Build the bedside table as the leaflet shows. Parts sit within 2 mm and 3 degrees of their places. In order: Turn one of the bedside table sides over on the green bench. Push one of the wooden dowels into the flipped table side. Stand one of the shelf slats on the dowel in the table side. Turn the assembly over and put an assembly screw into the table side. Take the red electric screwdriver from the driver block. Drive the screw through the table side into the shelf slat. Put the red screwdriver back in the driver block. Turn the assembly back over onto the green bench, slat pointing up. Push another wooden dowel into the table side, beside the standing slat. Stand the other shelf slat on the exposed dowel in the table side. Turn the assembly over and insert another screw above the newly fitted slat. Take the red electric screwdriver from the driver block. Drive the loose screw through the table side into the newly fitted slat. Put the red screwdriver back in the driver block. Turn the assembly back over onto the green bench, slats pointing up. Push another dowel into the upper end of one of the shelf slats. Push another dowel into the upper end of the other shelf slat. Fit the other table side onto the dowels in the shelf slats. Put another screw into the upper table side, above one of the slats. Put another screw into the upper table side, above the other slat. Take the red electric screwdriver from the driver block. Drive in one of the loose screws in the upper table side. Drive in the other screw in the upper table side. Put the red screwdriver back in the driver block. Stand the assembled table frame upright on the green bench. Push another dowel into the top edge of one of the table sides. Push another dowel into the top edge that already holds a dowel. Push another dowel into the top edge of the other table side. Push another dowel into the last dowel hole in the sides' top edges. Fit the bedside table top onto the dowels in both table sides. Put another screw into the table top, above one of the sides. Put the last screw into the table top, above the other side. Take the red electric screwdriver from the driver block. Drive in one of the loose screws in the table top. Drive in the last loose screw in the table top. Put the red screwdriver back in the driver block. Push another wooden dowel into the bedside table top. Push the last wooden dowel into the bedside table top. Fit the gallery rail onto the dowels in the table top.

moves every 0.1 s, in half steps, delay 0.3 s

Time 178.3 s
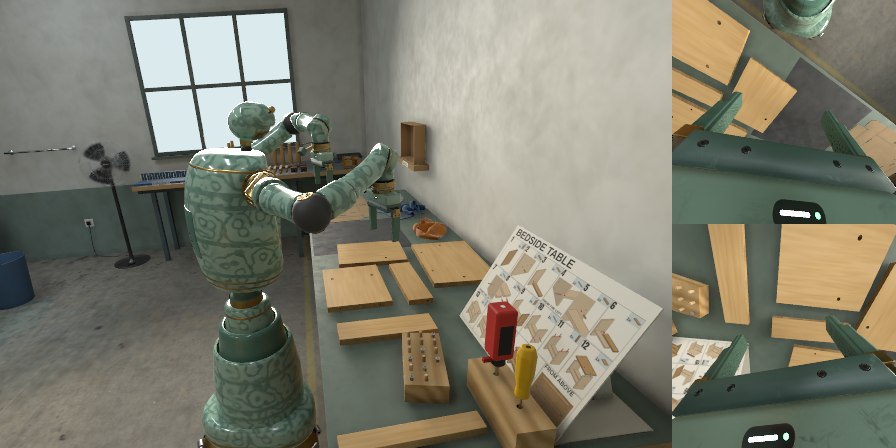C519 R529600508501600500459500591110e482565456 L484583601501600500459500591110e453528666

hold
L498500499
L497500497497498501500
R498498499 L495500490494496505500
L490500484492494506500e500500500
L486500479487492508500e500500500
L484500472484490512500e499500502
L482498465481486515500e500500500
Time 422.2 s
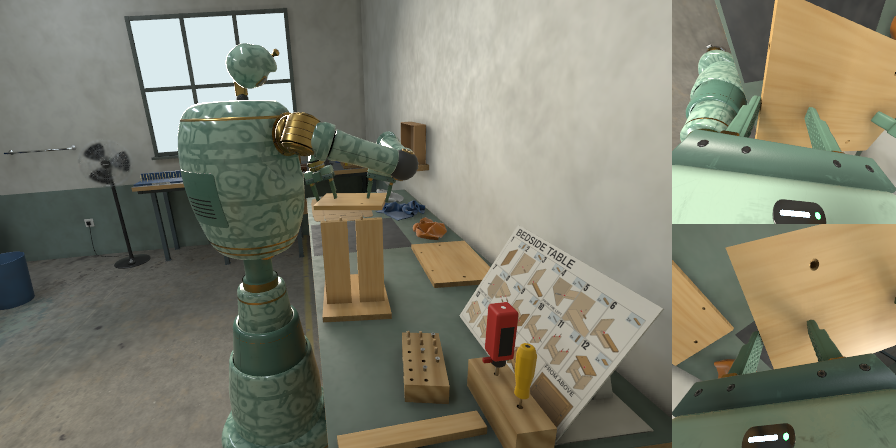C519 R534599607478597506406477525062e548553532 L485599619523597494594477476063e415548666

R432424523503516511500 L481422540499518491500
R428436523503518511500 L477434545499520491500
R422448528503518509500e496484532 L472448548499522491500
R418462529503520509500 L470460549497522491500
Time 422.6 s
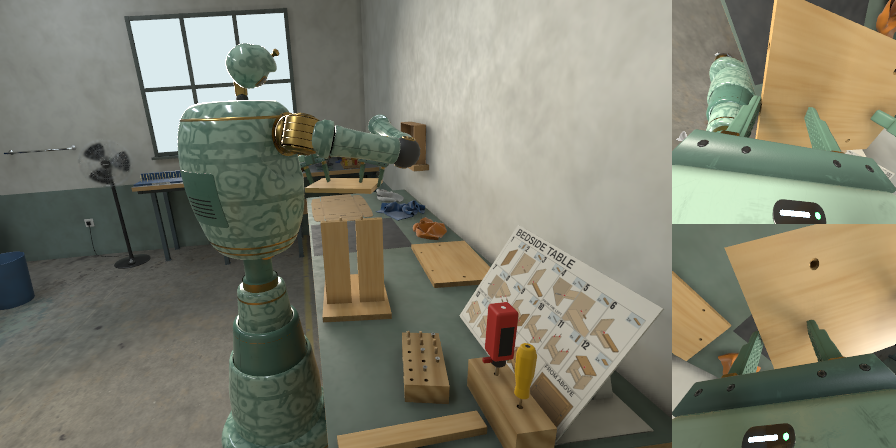C519 R527584610479597509409477534062e549546535 L479584626522597492591476467063e409539670

R415474530505520510500 L472472550496522492500
R418482529505520510500 L473482546496522492500
R418488529503520509500 L474490544496522492500
R417492531503520509500 L474494542496522492500
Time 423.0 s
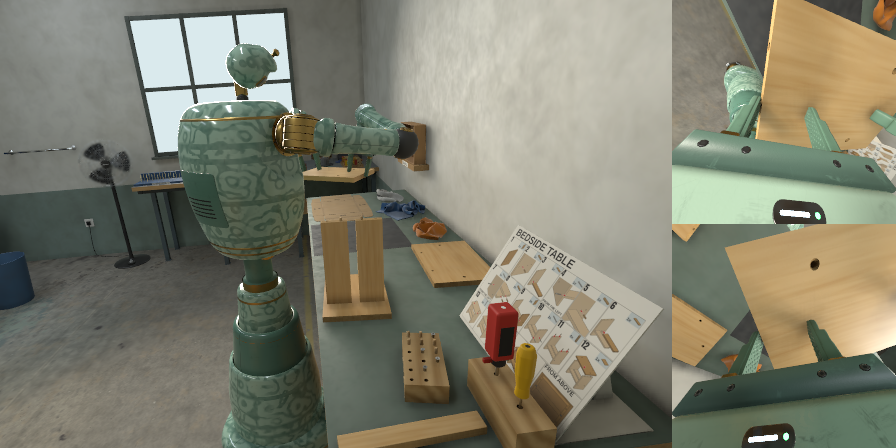C519 R514575615481597513416477549062e549539543 L469574640521597488584476451063e393533675

R415492532505520510500 L472494542496522492500
R419494531506520508500 L475494538496520492500
R427494527506516508500e478506543 L481496528496518492500
R440494523506512508500 L488496517494514492500
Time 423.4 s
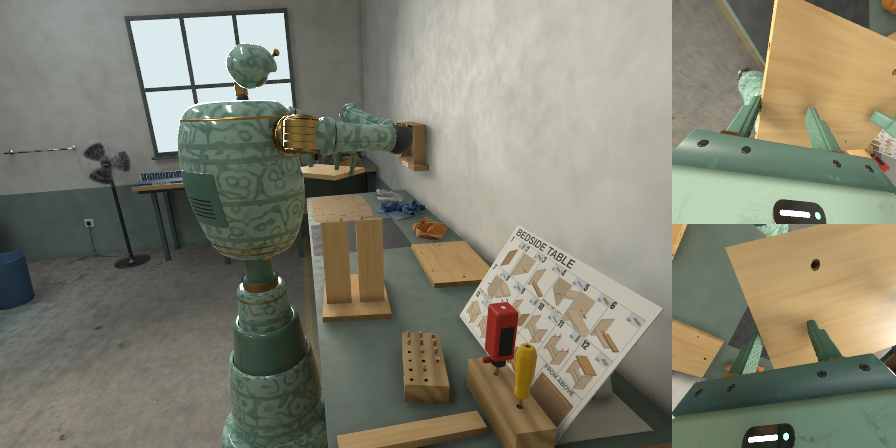C519 R502574620483597515424477561062e547537549 L462573651518597485576476439063e384534676

R459494517 L499494502
R474494511506500508500
hold
hold
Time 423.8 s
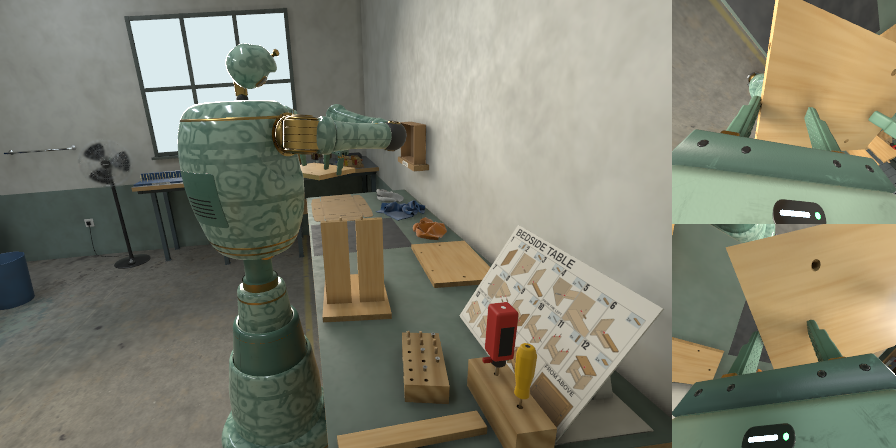C519 R492574624485597518432477570062e543536558 L455573660517597483568476430063e376535675

L512496481
hold
B499499498
B498498496
B497497493
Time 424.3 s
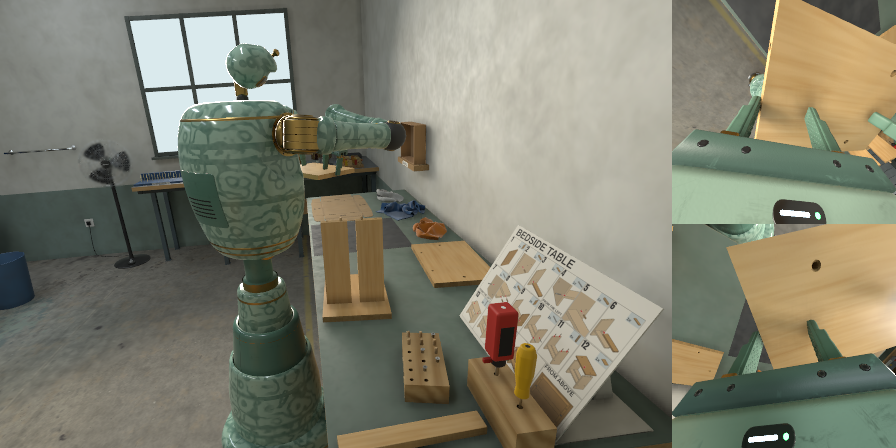C519 R491574624484597518433476570062e543536558 L455573660516597483568477430063e376535675

B497496491
B496495489
B495495487
B494494485
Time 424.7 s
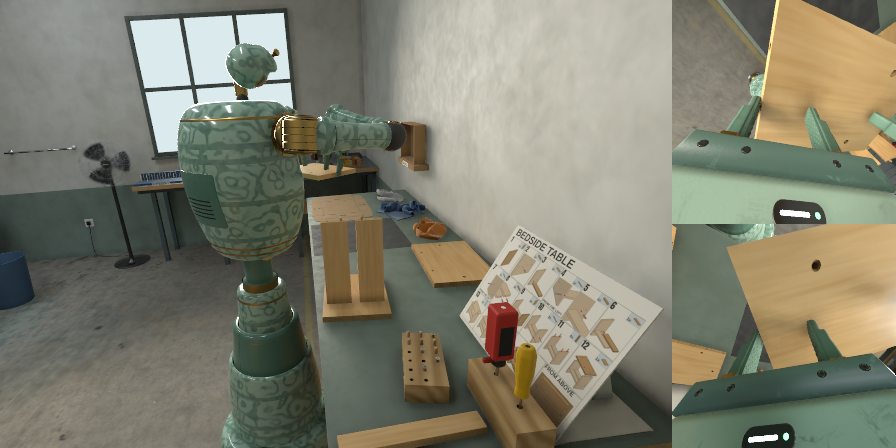C519 R493574621485597518434476571062e543536554 L458573658516597483566477429063e379535675

B494493484
B494493484
B493493483
B493493483
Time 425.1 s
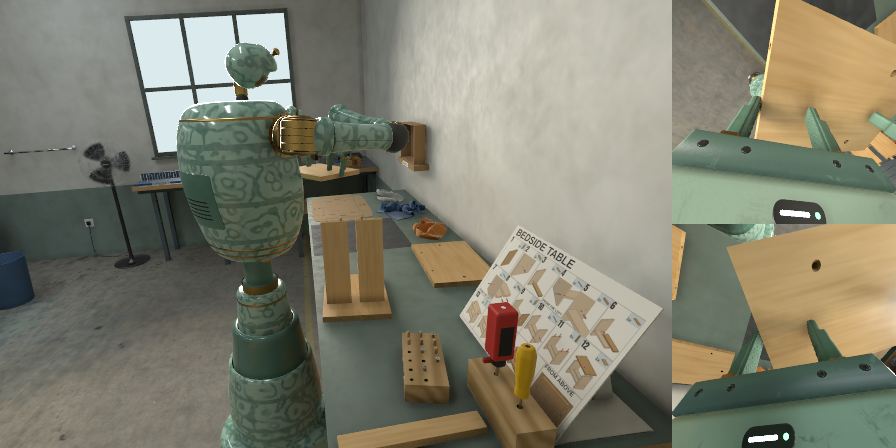C519 R496574615486597519437476574062e544536545 L463573653515597482563477426063e385535673

B494494484
B494494485
B495494487
B496495489
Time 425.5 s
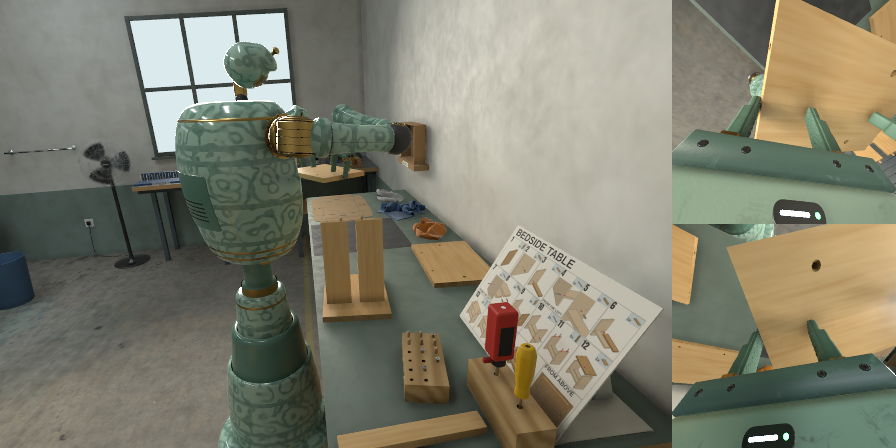C519 R500574607486597519441476577062e543536535 L468573647514597482560477423063e391535671

B496496490
B497497492
B498498495
hold
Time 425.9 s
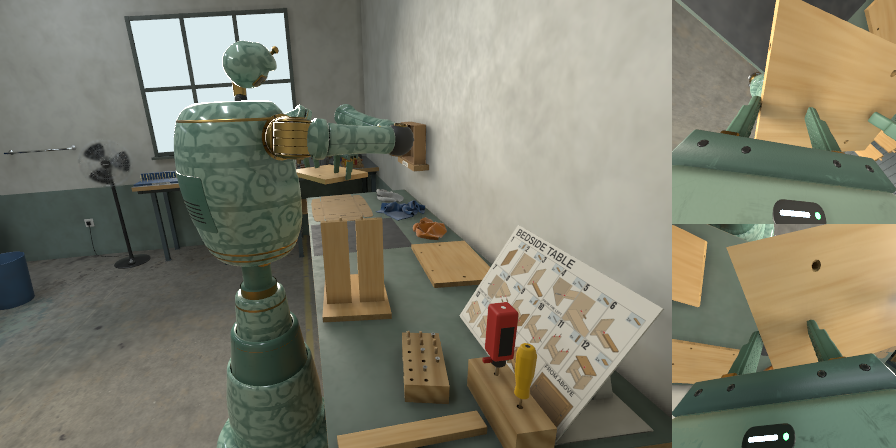C519 R502574601487597520444476579062e543536528 L472573642514597481557477421063e396535669

B498498495
B494493485
R485492508 B488488471
B483483458
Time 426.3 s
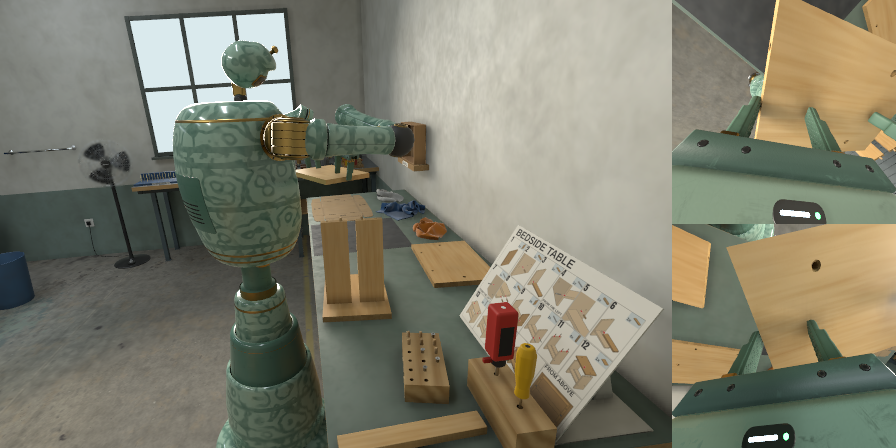C519 R503574599487597520445476580062e543536525 L473573641514597481556476420063e398535668

B479479447
B475475439
B472473432
B470471427
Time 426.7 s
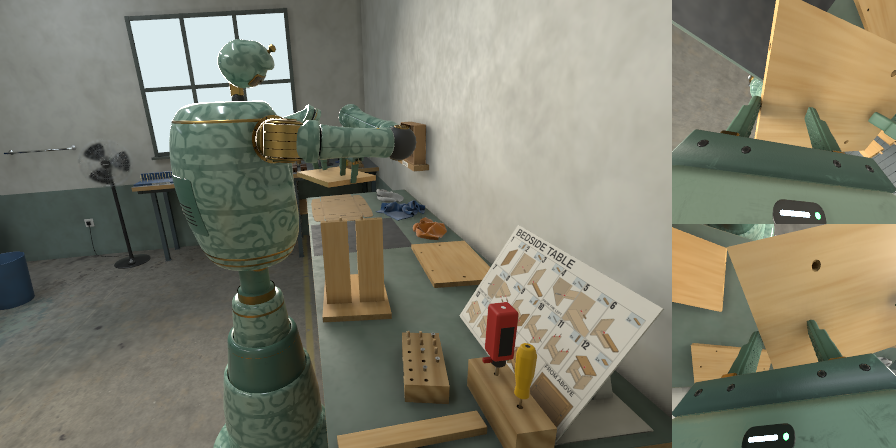C519 R508574583489597521453476585062e541535510 L482573627512597479548476415063e407535663

B469470425
B469470426
B470471428
B473474433
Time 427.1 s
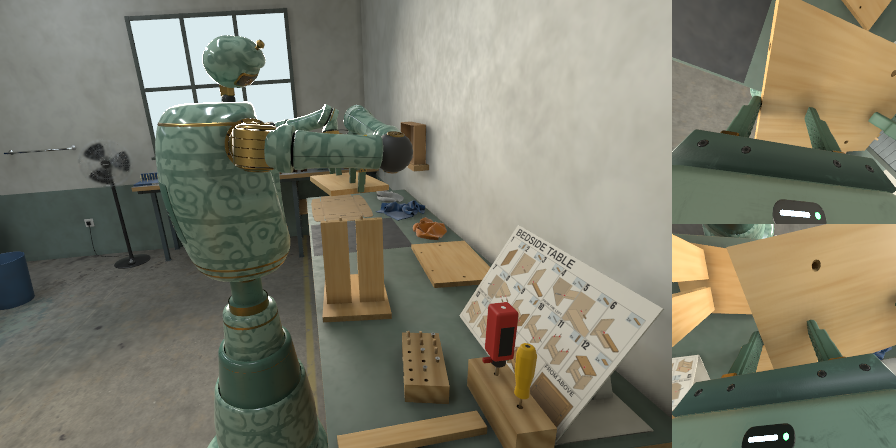C519 R513574547494597523472476593062e531536470 L497573596507597478529476407063e430535648

B476477441
B480480451
B485484462
B490489474
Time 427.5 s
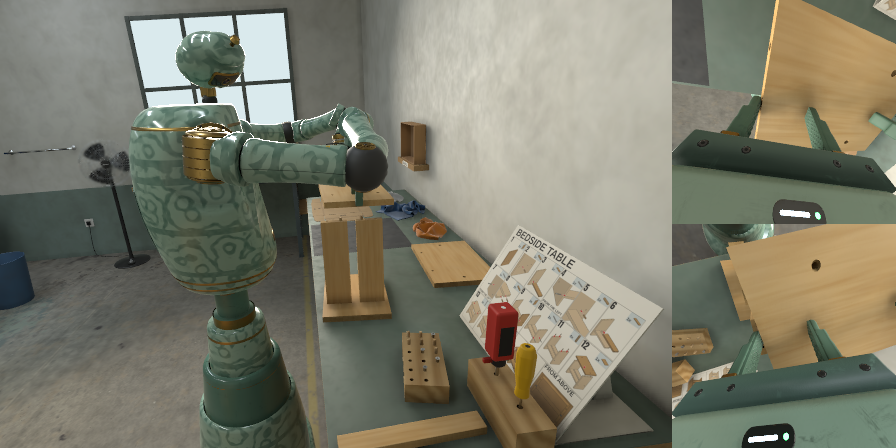C519 R510574507500597524494476597062e506536424 L506573558502597477507477403063e455535621

B495495487
hold
hold
hold
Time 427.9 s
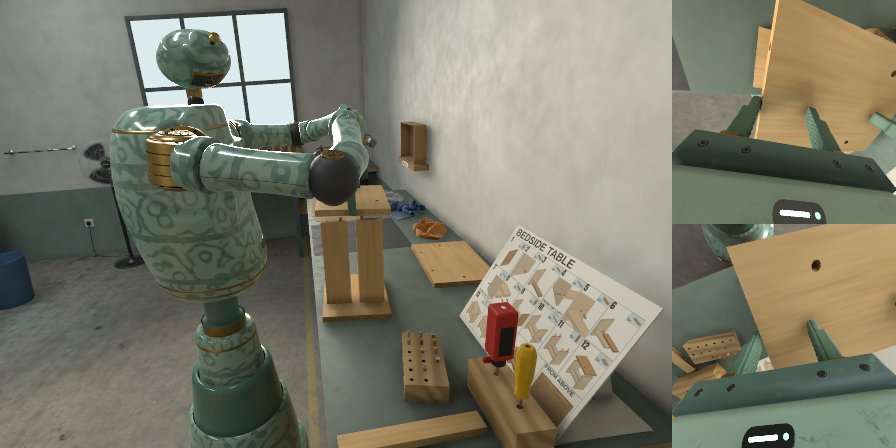C519 R506574493502597524502476597062e496536411 L506573544500597477499477403063e461535612

hold
hold
hold
hold
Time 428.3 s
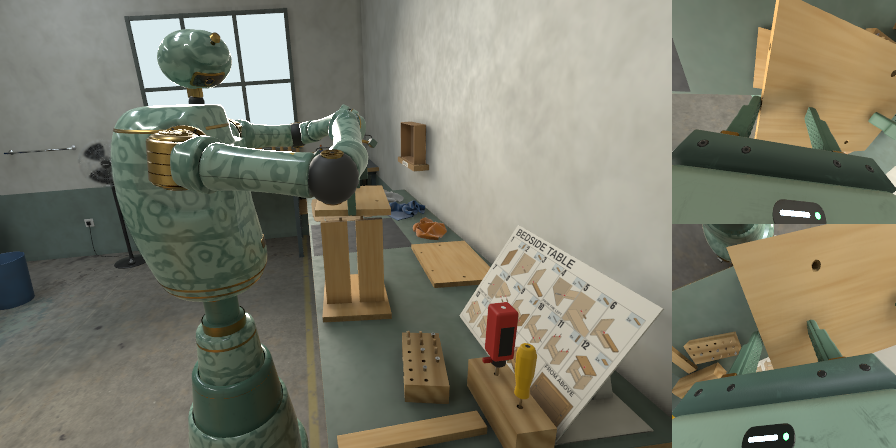C519 R506574493501597524502476597062e496536410 L507573545500597477499477403063e461535611

hold
hold
hold
hold
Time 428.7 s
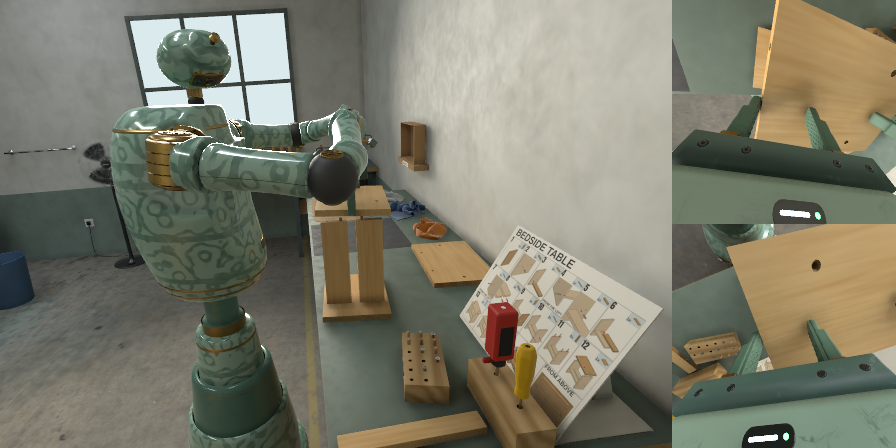C519 R506574494501597524502476597062e496536410 L507573545500597476499476403063e461535611

hold
R490504518509498499500 L491506476490500497500
R488514519509496497500 L486516472489498495500
R488520519509494497500 L484522472489496495500
R488522519509494497500 L485522474
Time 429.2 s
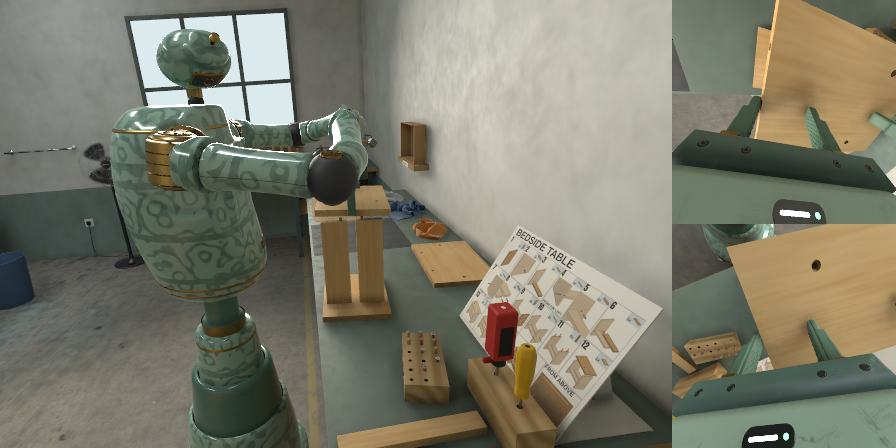C519 R506574493501597524502476597062e496536410 L507573544500597477499477403063e461535611

R490518520 L489518474488500498500
R492512520 L493512475488500498500
R492506520 L495508475
R492504520 L495504475
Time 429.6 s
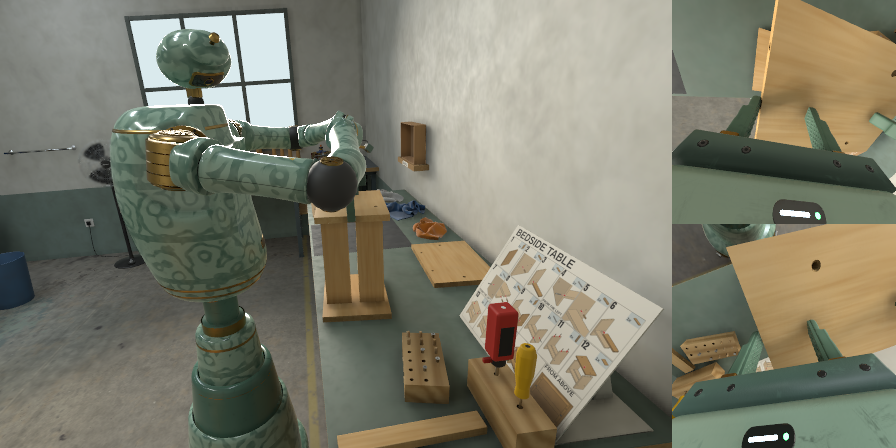C519 R505580493504597523499477597063e495540410 L505579544504597477499477403063e459539613

R492506520 L495504475
R492510518510498501500 L496504478
R491512516 L496504480
R491514516 L496506480
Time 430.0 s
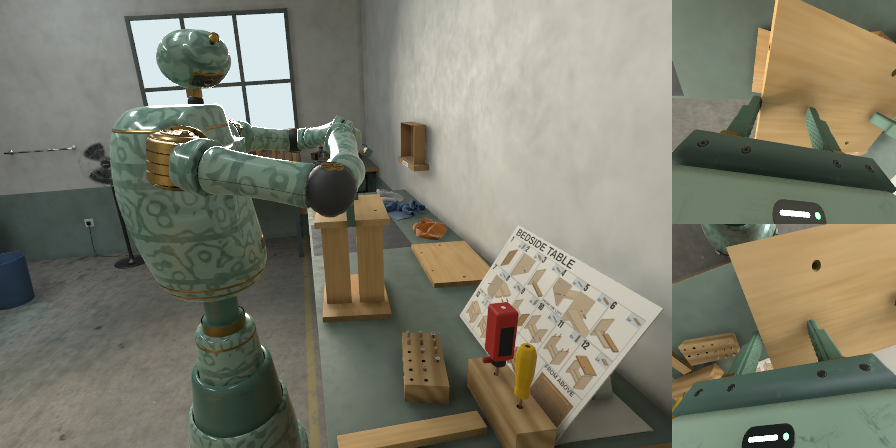C519 R505582493505597523499477597063e495541410 L504582544505597477499477403063e458540613

R491516516 L495508482
R493516515 L497508484
R492520512 L497510484
R492522512 L496510486
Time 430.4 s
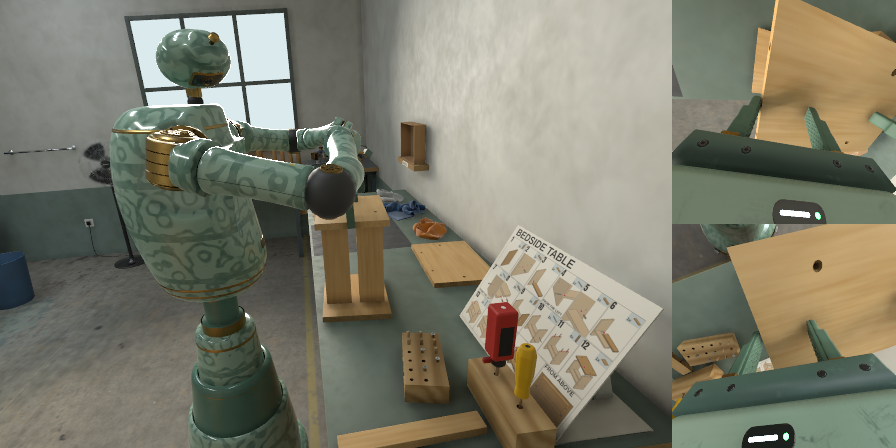C519 R505583493506597523499477597062e494542409 L504582544505597476499476403062e458541613

hold
hold
hold
hold
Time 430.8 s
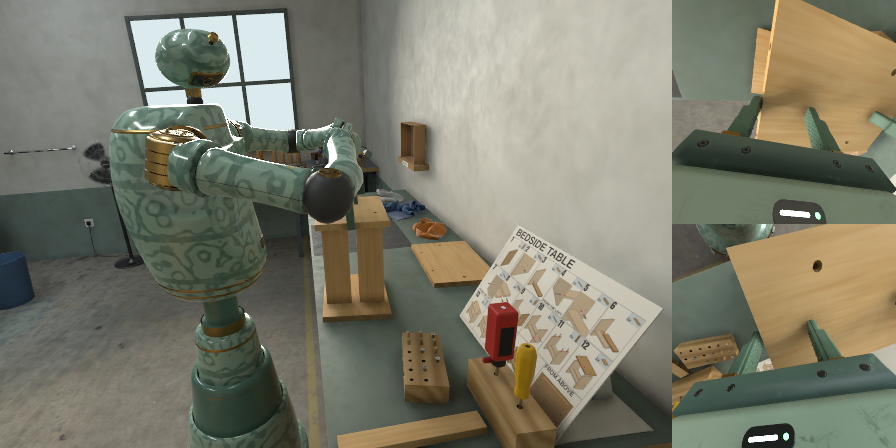C519 R505584493506596526499474597062e494543408 L504583544505597476499476403062e457541613

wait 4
R496510501 L499504497
R498496493 L500494506
R499464489e500482492 L500466513
R499436489e504464493 L498438512
